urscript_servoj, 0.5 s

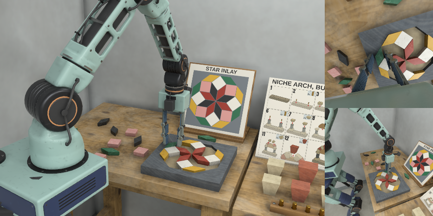R joints 19 37 16 108 -16 37 -4, 500 -50 53, 0 0 -100, 19 -98 0, 38. Torso joints 328. Base. Camera -520 -667 652, 78 51 -37, 55 -83 2
servoj([0.3232, 0.6428, 0.2745, 1.8825, -0.2710, 0.6545, -0.0774])
rq_move(184)
set_torso([0.328])
set_base([0.000, 0.000, 0.0000])

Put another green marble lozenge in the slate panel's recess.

servoj([0.3239, 0.6188, 0.2819, 1.8863, -0.2621, 0.6744, -0.0784])
rq_move(190)
set_base([0.000, 0.000, -0.0001])
